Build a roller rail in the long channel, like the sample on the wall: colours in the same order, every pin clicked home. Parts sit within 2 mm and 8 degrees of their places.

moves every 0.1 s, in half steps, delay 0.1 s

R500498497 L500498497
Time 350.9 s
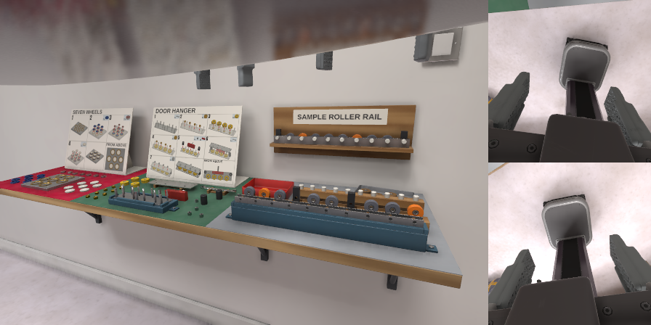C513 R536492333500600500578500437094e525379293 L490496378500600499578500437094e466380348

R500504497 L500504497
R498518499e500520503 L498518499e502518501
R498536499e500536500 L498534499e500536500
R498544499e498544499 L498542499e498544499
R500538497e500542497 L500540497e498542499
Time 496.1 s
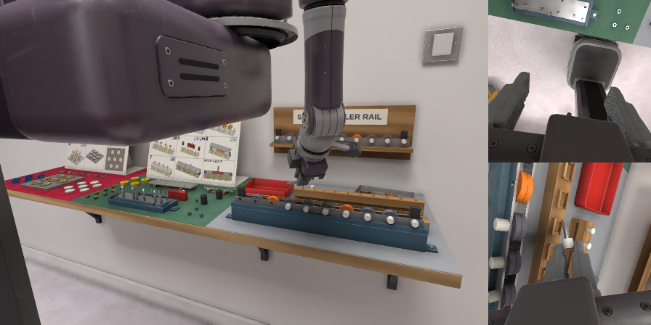C513 R532553417498573569499431573011e528443365 L424506427500600499592500460094e417389392

R446516447497594563500e450502513 Le498500499
R443518450501594561500e449508530 Le498500499
R443522453503594559500
R445528459507594558500
R448532469511596556500e416532529
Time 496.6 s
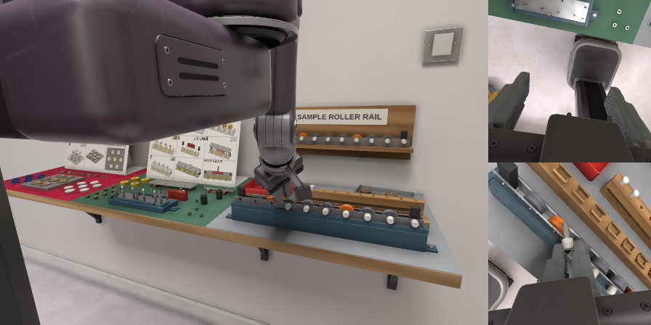C513 R519558404511577563580455540011e514445370 L424506428500600499592500460094e417389392

R457532483512590551500e423532530
R473530495513580544500
R487524503511560533500
R495516503506536521500
R499506502504516511500
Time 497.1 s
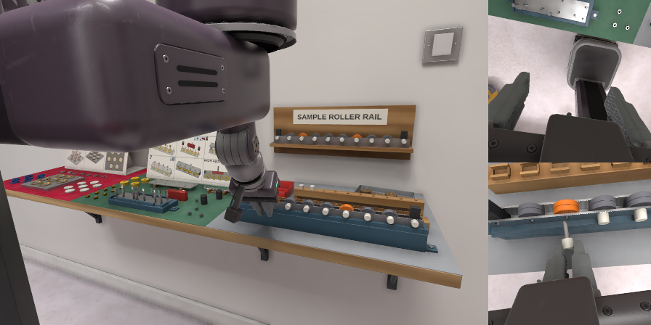C513 R510567401524578557593497465011e497452376 L423506428500600499592500460094e417390391

R500500500502506504500
hold
hold
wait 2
R501500498
R503500497
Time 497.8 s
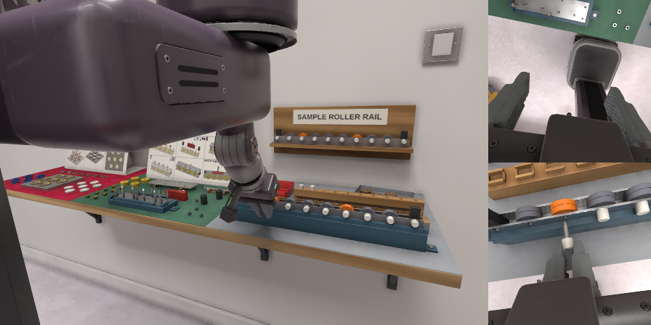C513 R510567401524579557592500460011e496453376 L423506428500600499592500460094e417390391

hold
R501498498
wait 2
R500500500
R503500503501502498500
R505500509
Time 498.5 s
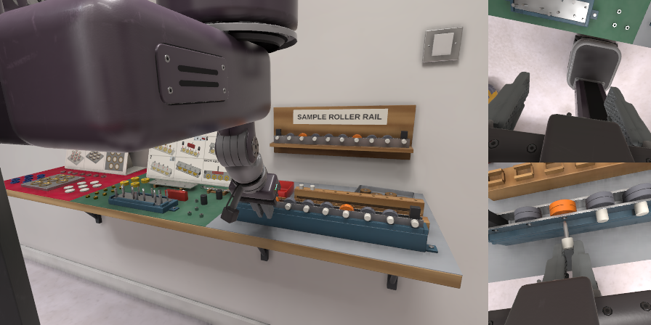C513 R510567402524579557592500460011e496453376 L423506428500600499592500460094e417390391

R508498515
R510498519
R510498522
R514498524
R512498523
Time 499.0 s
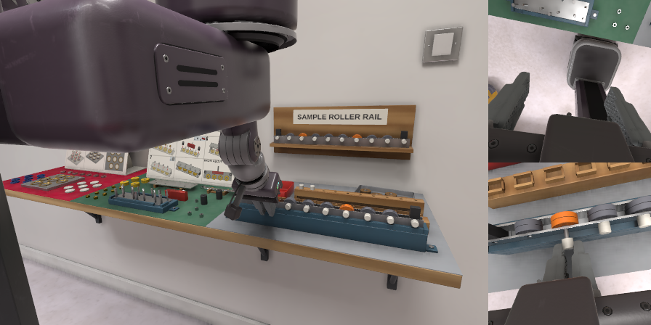C513 R512568405525579556592500460011e498453377 L423506427500600499592500460094e417390391

R512498526
R513498529
R510500519
hold
R507500511
